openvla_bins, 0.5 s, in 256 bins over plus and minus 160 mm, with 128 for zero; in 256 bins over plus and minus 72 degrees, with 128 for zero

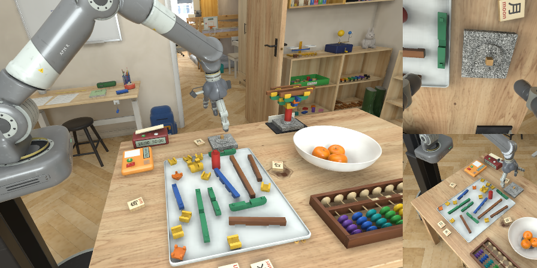R 78 -68 996, 18 83 53, -23 -49 84, 119, tips 0 -74 176, 30 124 157, 0 68 178, -30 124 157. Base. Camera 552, -7 -89 -45

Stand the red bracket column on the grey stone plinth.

120 142 93 126 125 131 146 128 137 128 128 128 128 128 115 128 128 128 128 128 128 128
